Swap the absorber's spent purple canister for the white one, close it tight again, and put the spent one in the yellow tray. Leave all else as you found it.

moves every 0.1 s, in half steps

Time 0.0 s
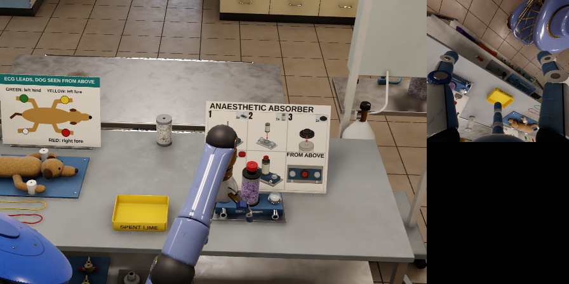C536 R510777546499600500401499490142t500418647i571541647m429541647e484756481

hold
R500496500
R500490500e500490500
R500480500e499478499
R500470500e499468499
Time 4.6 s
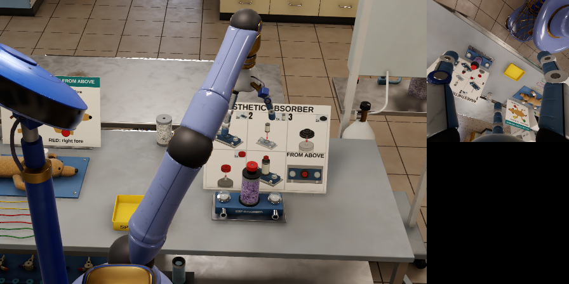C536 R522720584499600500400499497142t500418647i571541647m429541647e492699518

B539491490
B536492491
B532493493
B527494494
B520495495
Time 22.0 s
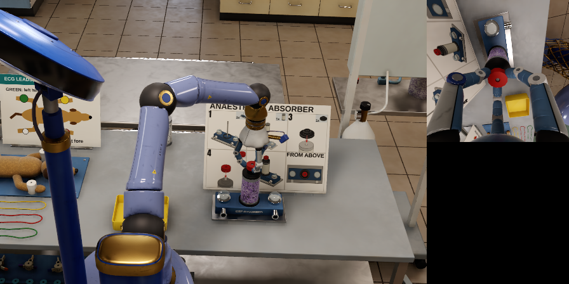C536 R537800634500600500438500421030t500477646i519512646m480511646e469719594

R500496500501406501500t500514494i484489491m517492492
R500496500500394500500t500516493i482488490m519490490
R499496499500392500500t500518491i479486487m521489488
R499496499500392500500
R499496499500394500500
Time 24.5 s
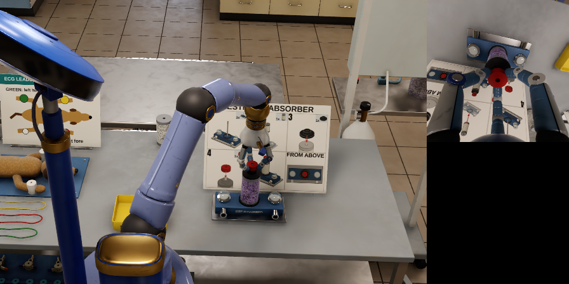C536 R537800634500600500402500521029t500477646i519512645m480511645e494708572

R499498499500392500500
R499498501500394500500i481485488
R500498500500394500500
R500498500500398500500
R500496500500424500500
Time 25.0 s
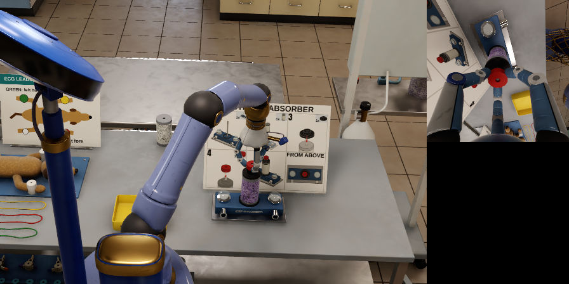C536 R537800634500600500428500430029t500477646i519511646m481511645e499709568

R500494500501452501500
R499494501501478501500
R499494501500494500500
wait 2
R500500500500500500500
hold
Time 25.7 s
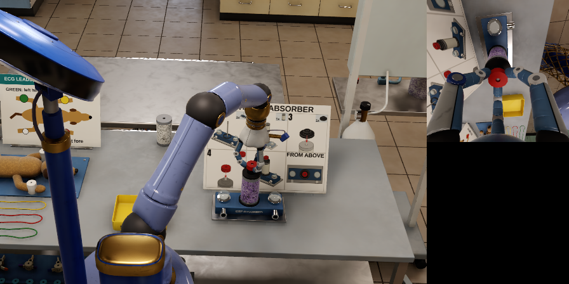C536 R537800634500600500440500420029t500477646i520511646m481511645e500709568

hold
hold
R500496500500504500500t500511495i488490493m513493494
R499494501500508500500t500502499i498498499m502499499
R499496501500518500500t500499500i500501500m499500500
R500500500501534499500t500499500i500501500m498500500
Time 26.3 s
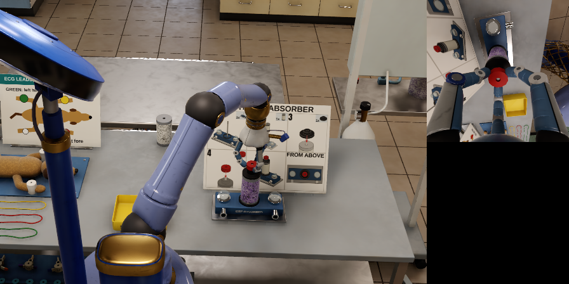C536 R537799634500600500434500424032t500476646i522512646m480513646e499709568

R499500499501566499500t500498500i500501500m498500500
R499500499500594500500t500498500i501501500m498500500
R500500500499606501500t500498500
R500498500500606500500
R500500500500606500500t500499500i502501500m498501500
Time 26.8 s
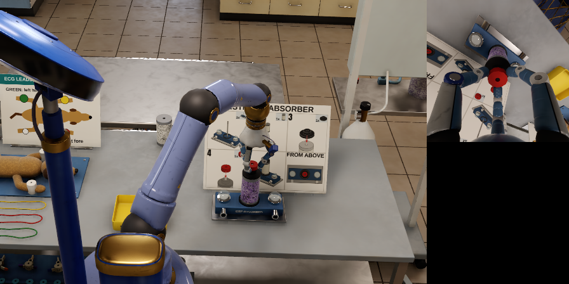C536 R537799634500600500400500499037t500473646i523513646m478513646e495708570

R500500500500606500500t500499500
R500500500500608500500t500498500i502501500
R500500500500606500500m498501500
R500498500500606500500
R500500500500606500500
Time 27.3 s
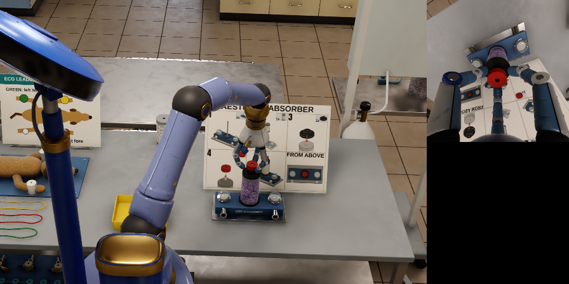C536 R537799634500600500448500586041t500471646i525514646m475514646e491708574

R500500500500608500500m499500500
R500500500500608500500
R500498500500606500500
R499498499500606500500
R500500500500604500500
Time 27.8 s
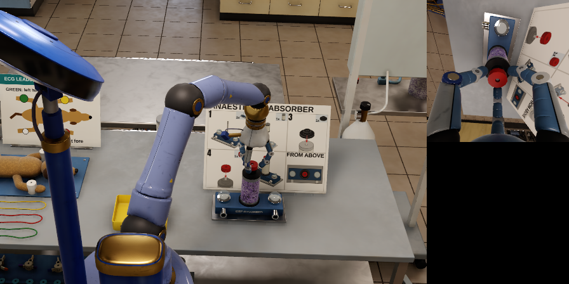C536 R537799634500600500547500588042t500471646i525514646m475514646e486709577

R500500500500606500500
R500500500500608500500
R500500500500606500500
R500500500500606500500
R501500499500608500500
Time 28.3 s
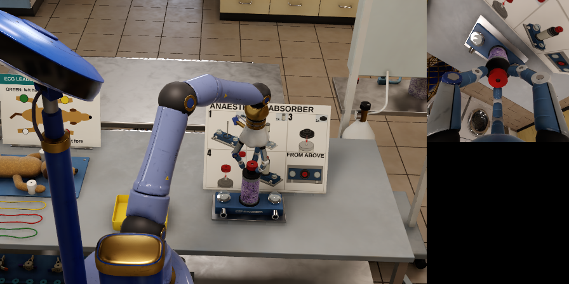C536 R537799634500600500600500505042t500471646i525514646m475514646e482710581

R501500499499608499500
R500500500499606499500
R500500500501606499500
R499500499501606499500
R499498499500606500500
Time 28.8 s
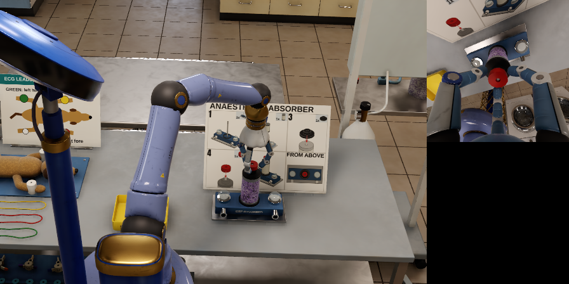C536 R537799634500600500555500416042t500471646i525514646m475514646e477712586

R500498500500606500500e476516524
R501500501500606500500
R499500501499604499500
R500500500499606499500
R500500500500602500500
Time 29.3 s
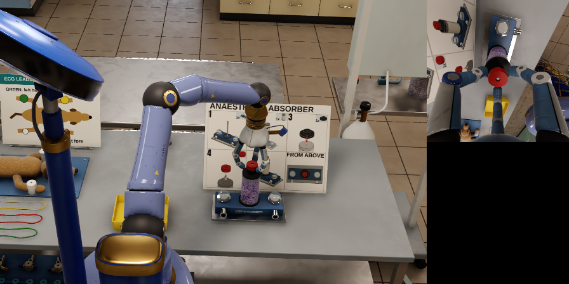C536 R537799634500600500457500410042t500471646i525514646m475514646e471717592

R500500500501576499500
R500500500500546500500
R499500499500522500500
R501500499500506500500
hold
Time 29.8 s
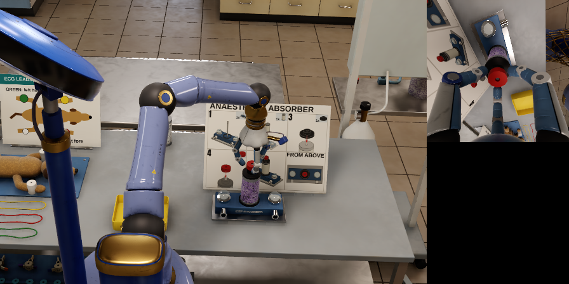C536 R537799634500600500424500435042t500471646i525514646m475514646e469719594

R500500500
Rt500502500i498499500m501500500
Rt500507500i493496500m506497500
Rt500511500i490495500m509495500
Ri494497500m509495500
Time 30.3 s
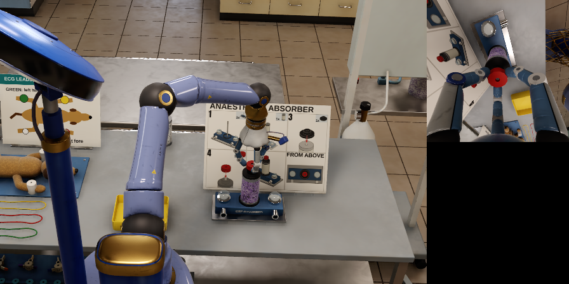C536 R537799634500600500424500435032t500476647i520512647m479512646e469719594

Rt500502499i496498498m502499499
Rt500509495i487492493m510494494
Rt500516491i478487487m519489489
Rt500514494i483490491m515492492
R500498500500498500500m514492493
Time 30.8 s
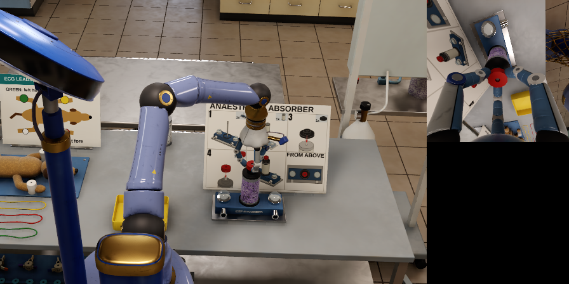C536 R537800634500600500424500435030t500477646i520511646m480511645e469719594

R500498500500484500500t500512495
R500496500500466500500
R500496500500436500500
R500498500500406500500
R500498500500394500500t500513494i484488490m515492492
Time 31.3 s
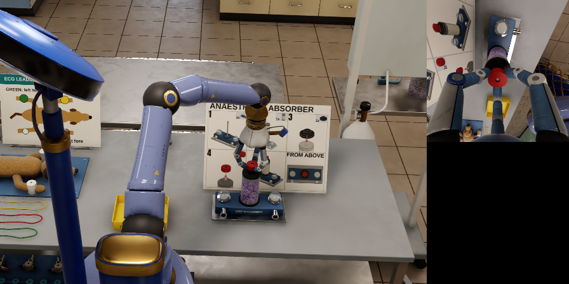C536 R537799634500600500474500404030t500477646i519512646m480511646e471716591

R499498501500394500500t500515493i482487489m518491491
R499498501500394500500t500517492i480485487m520490489
R499496499500392500500t500518491i479485486m521489488
R499498499499394501500t500518492
R499498501499392501500i478485487
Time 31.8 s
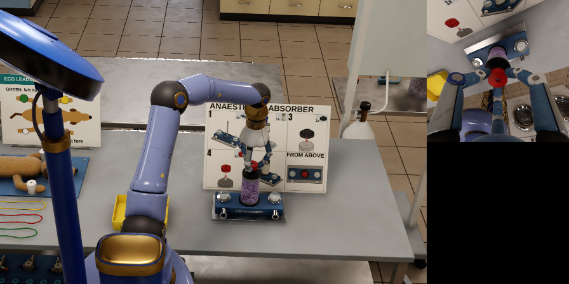C536 R537799634500600499569499428029t500478646i519511646m480511645e477712586

R499498501501392501500
R499498499501392501500
R499498499500394500500
R499498499499394501500
R500498500499392501500
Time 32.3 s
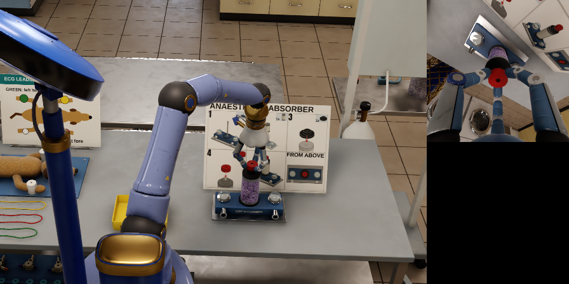C536 R537799634500600500597500523029t500478646i519512646m480511645e482710581

R500498500500394500500
R499498499500394500500
R499498499499392501500t500517492i479484487
R500498500499394501500
R500498500500394500500
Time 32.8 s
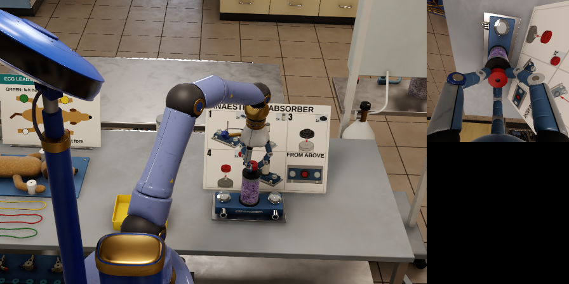C536 R537799634500600500530500595029t500477646i519511646m480511645e487708577

R499498499501392501500
R500498500499392501500e511500492
R500498500500394500500
R497498500500394500500
R500498500500392500500
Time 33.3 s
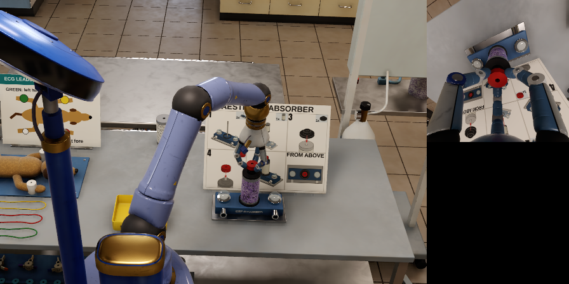C536 R537799634500600500433500574029t500477646i519511646m480511645e491708573

R500500500500394500500
R500500500500394500500
R499498501500394500500i480484487m521490489
R499498501500392500500
R500500500500394500500
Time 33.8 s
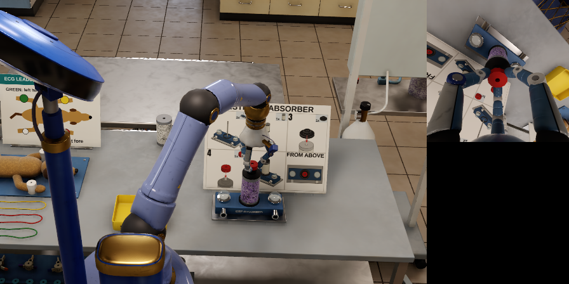C536 R537799634500600500402500480029t500477646i520510646m481511645e496708570

R500500500500394500500
R500498500500398500500
R499496501501422501500
R499496501501454501500
R499496501500478500500
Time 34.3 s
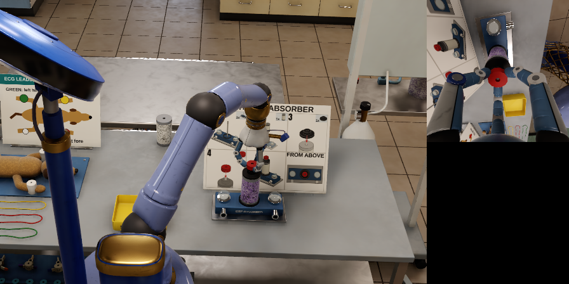C536 R537799634500600500439500421029t500477646i520510646m481511645e500709567

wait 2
R500500500500500500500
hold
Ri478485486m519488489
hold
Rt500516493i481487489m516490491
R500498500500502500500t500507497i492494496m507496497
R499496501500506500500t500499500i501500500m500501500
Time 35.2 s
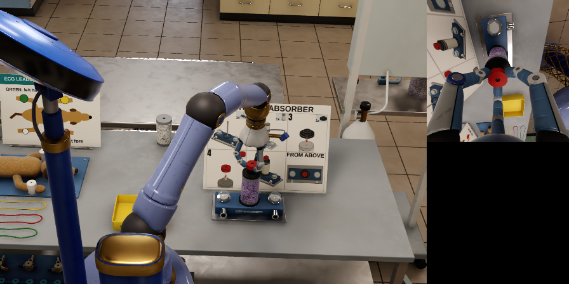C536 R537799634500600500439500421030t500477646i521511646m481512645e500709567

R499496501500516500500t500499500m499501500
R500500500500530500500t500498500i501501500m498501500
R500502500500560500500t500498500i500501500m498500500
R500500500500588500500t500497500i501502500m497501500
R500500500500602500500
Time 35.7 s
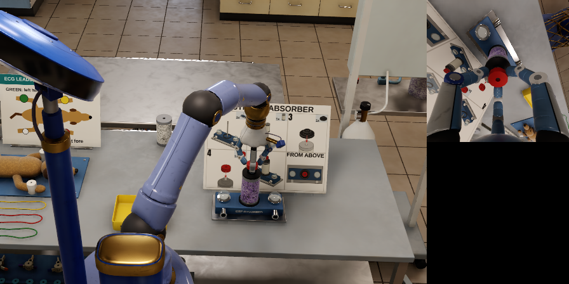C536 R537799634500600500406500465037t500473646i523512647m478513646e498708569

R500500500500604500500t500499500m499500500
R499500499500606500500i501501500m499500501
R499498499500606500500t500499500i501501500m498500501
R500498500500606500500i501501500m498501501
R500500500500606500500i501501500
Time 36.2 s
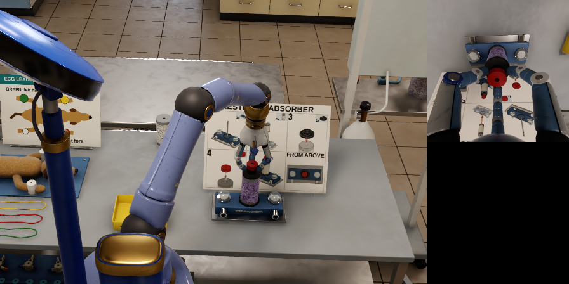C536 R537799634500600500421500561041t500471646i525514647m476514646e493708572

R501500499499604499500
R501500499499606499500
R500500500500606500500
R500500500500606500500
R500500500500606500500
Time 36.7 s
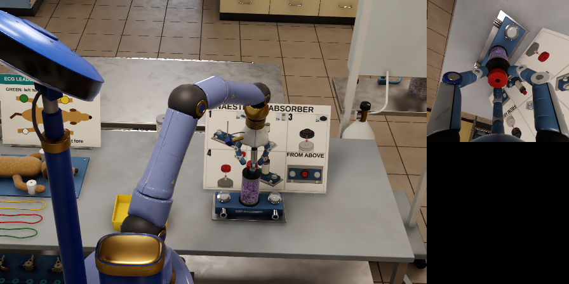C536 R537799634500600500511500599041t500471646i525514647m475514647e489708575

R500500500500606500500
R500498500500606500500
R500498500500606500500
R500500500501604499500
R500500500501604499500
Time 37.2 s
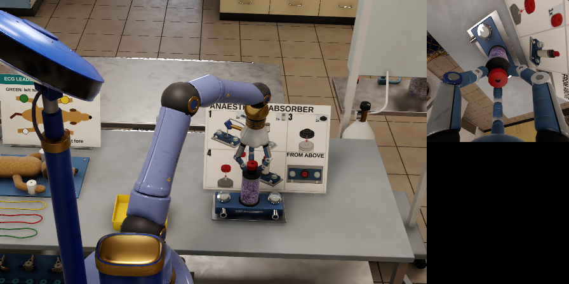C536 R537799634500600500591500542041t500471646i525514647m475514647e484709579

R500500500500604500500
R500500500500606500500
R500500500500606500500
R500500500500606500500
R500500500499604499500
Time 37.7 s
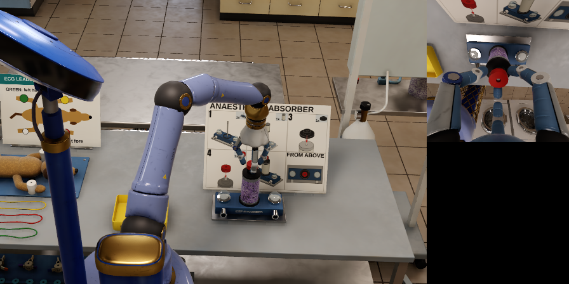C536 R537799634500600500583500445041t500471646i525514647m475514647e480711583

R501500499499606499500
R499500499501606499500
R500498500501604499500
R500498500500604500500
R500500500500606500500
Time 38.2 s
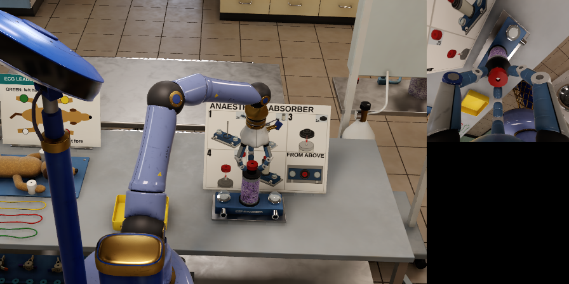C536 R537799634500600500496500400042t500471646i525514647m475514647e475714588

R500500500500606500500e476520524
R500500500499604499500
R500500500499580499500
R500500500500552500500
R501500499500526500500
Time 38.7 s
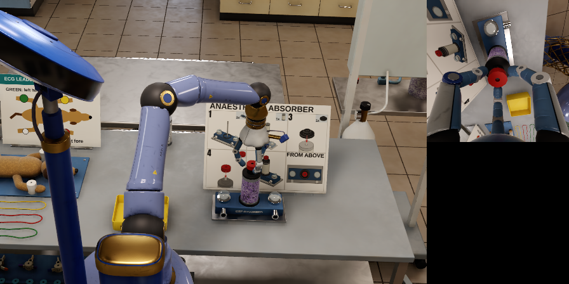C536 R537799634500600500429500429042t500471646i525514647m475514647e470718593

R500500500500508500500
hold
hold
Rt500501500i498499500m501499500
Rt500507500i493497500m506496500
Rt500509500i492496500m507496500
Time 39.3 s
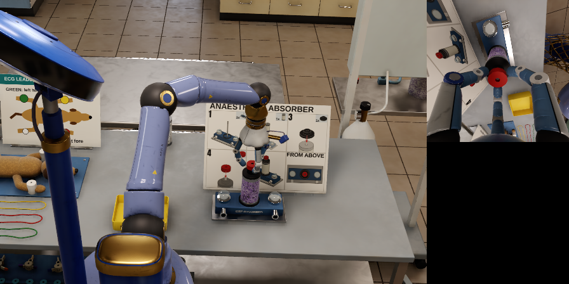C536 R537799634500600500428500430035t500474646i522513647m478513647e470718593

Rt500504499i494497498m506496498
Rt500509495i487492493m513493493
Rt500516492i479488487m521488487
R500500500500498500500t500518491i478487486m523487486
R500498500500488500500i478488487m521487488
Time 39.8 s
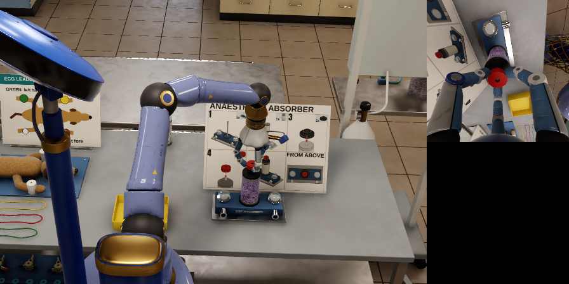C536 R537799634500600500430500429030t500476645i520511646m481511645e470718593

R500496500500472500500t500517492
R500496500500442500500
R500496500500412500500i480487488m522489488
R499496501500396500500
R499496501500394500500
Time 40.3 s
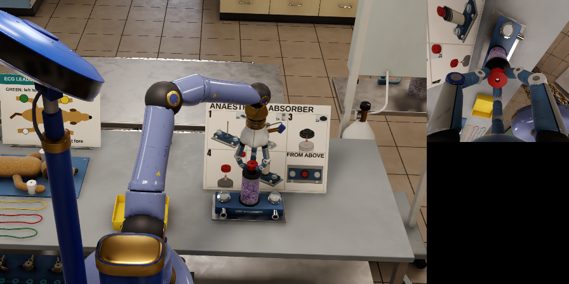C536 R537799634500600500495500400030t500477645i519512646m480511646e473715589

R499496501500394500500
R499496499499392501500
R499496499500394503500
R497496500501394501500
R497496500500396500500t500516493i480486488
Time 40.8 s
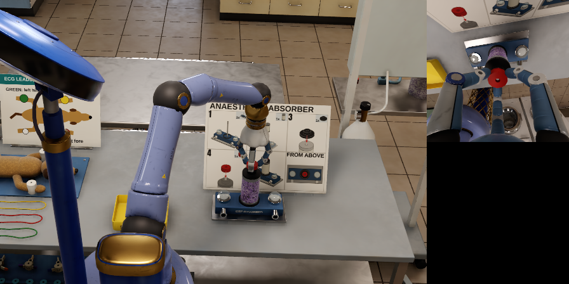C536 R537799634500600500583500444030t500477645i519512646m480511646e478711584

R497496500500396500500
R499496499499394501500
R499496499499392501500
R499498499501394501500
R499498499501394501500
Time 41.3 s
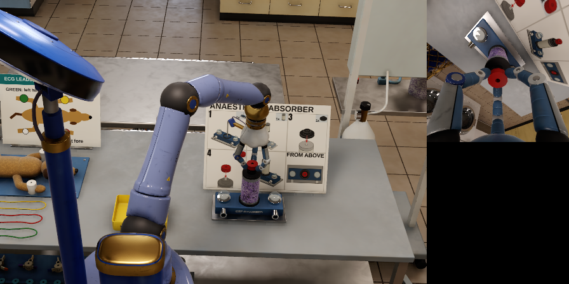C536 R537799634500600500591500542030t500477645i519512646m480511646e484709579

R499496499499394501500
R497498500499394501500
R499498499500394500500i481485488
R499498499500394500500
R499498499500394500500
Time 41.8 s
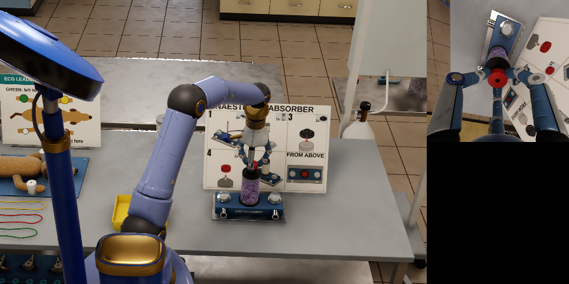C536 R537799634500600500511500599030t500477645i519511645m480511646e488708576

R499498499499394501500
R499498499499396501500
R499498499500394500500
R499498499501394501500
R500498500499394501500
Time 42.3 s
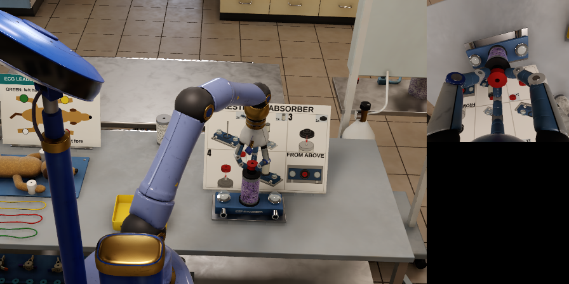C536 R537799634500600500421500561030t500477645i519511645m480510646e493708572

R500498500500394500500
R500498500500394500500
R500498500500394500500
R500498500501394501500e511500492
R500498500501396501500
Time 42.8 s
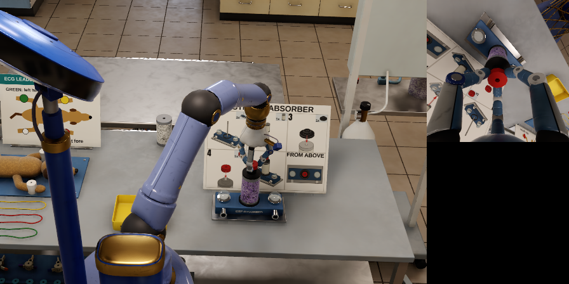C536 R537799634500600500407500464030t500477646i520511645m480511646e497708569

R499498501500396500500
R499496501500418500500
R500494500500448500500
R500496500500474500500
hold
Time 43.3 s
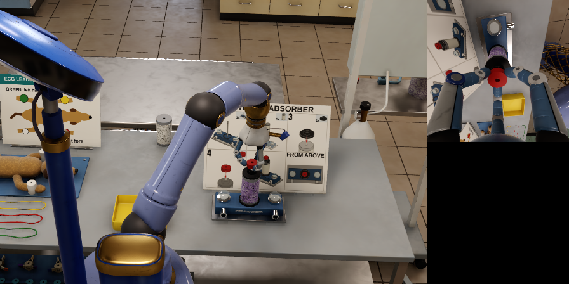C536 R537798634500600500440500420030t500477646i520511645m481511645e500709567

hold
R500482500500500500500
R500462497
R496450482500506500500
R493452459500512500500
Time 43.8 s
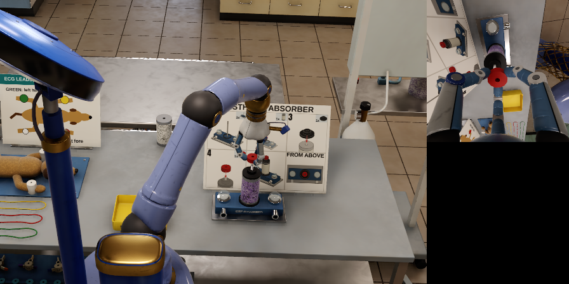C536 R537790631500600500437500422029t500477646i520509645m482511645e498706565

R489476429500516500500
R484504409500520500500
R484524404499522501500t500517492i479489489m519488489
R481538404499522501500
R479554414499522501500
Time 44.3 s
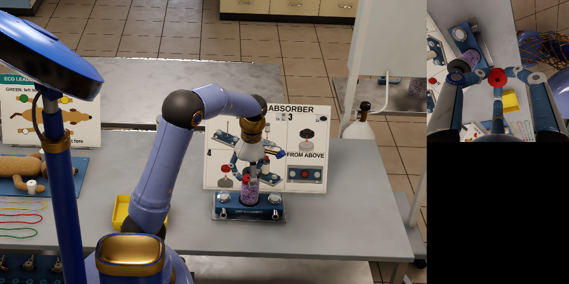C536 R532795606500600501423501436029t500477645i520509645m482511645e487697550

R476566425499524501500
R476578442499524501500
R473588462500522500500
R472596486499522499500i479489489m519487489
R476598507499522499500
